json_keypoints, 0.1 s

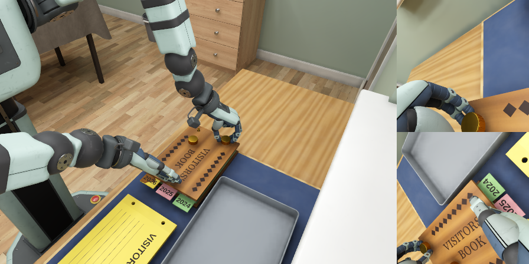R 435 178 145, 19 98 -3, 33 -9 -94, 25, tips 47 87 62, 22 121 81, 4 129 85, -15 121 82. L 484 341 67, -1 -1 -100, -78 -62 1, 21, tips 12 -23 104, 20 -58 105, 5 -56 105, -8 -34 55. Base. Camera 717 -154 595, -40 61 -68, 84 55 1
{"right": {"points": [412.6, 60.4, 149.1, 427.5, 180.3, 166.5, 442.4, 176.1, 123.9], "thumb": [46.5, 87.0, 62.1], "index": [22.1, 121.4, 80.7], "middle": [3.7, 128.7, 84.8], "ring": [-14.6, 121.4, 82.0]}, "left": {"points": [485.1, 342.4, 187.1, 468.1, 327.9, 67.4, 500.3, 353.6, 66.8], "thumb": [12.4, -23.4, 104.2], "index": [20.3, -58.1, 105.3], "middle": [5.3, -56.2, 105.5], "ring": [-8.3, -34.0, 54.5]}, "base": [0.0, 0.0, 0.000]}

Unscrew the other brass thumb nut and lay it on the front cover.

{"right": {"points": [412.8, 59.8, 145.6, 427.1, 179.9, 164.4, 442.6, 175.5, 118.9], "thumb": [46.6, 87.1, 62.0], "index": [22.2, 122.5, 79.9], "middle": [0.7, 134.7, 77.8], "ring": [-14.6, 121.1, 82.1]}, "left": {"points": [486.0, 340.8, 187.1, 480.1, 328.7, 67.2, 490.0, 350.4, 66.9], "thumb": [15.4, -48.4, 94.2], "index": [18.2, -45.1, 101.3], "middle": [4.3, -42.2, 99.5], "ring": [-8.3, -34.0, 53.0]}}
